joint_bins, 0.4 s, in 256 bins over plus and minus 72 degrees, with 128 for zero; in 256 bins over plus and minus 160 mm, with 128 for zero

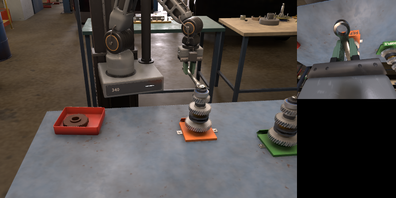R joints -44 11 120 0 50 50, 332 256 216, 0 0 -100, 11 99 0, 18. Torso joints 531. Base. Camera 1307 -186 636, -85 23 -47, 26 97 0

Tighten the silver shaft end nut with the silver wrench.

122 139 112 128 133 163 23 128 128 128 128
